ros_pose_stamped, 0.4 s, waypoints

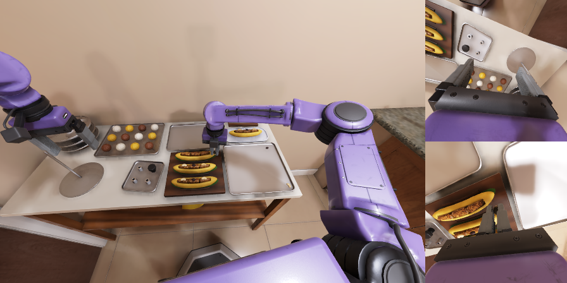R 508 -113 87, 0 0 -100, -34 -94 0, 11. L 480 320 265, 0 0 -100, 0 100 0, 94. Base. Camera 127 -17 591, 65 -15 -74, -22 -98 0
right_pose: {position: {x: 0.5075, y: -0.1130, z: 0.0871}, orientation: {x: 0.985, y: -0.172, z: -0.002, w: 0.002}}
right_gripper: {position: 0.0110}
left_pose: {position: {x: 0.4798, y: 0.3202, z: 0.2650}, orientation: {x: 0.000, y: -1.000, z: 0.000, w: 0.000}}
left_gripper: {position: 0.0940}
base: {forward: 0.0000, left: 0.0000, turn_left: 0.000}

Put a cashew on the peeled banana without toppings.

right_pose: {position: {x: 0.5293, y: -0.0397, z: 0.0872}, orientation: {x: 0.839, y: -0.544, z: 0.001, w: -0.001}}
right_gripper: {position: 0.0098}
left_pose: {position: {x: 0.4798, y: 0.3200, z: 0.2652}, orientation: {x: 0.000, y: -1.000, z: 0.000, w: 0.000}}
base: {forward: -0.0002, left: 0.0000, turn_left: 0.000}
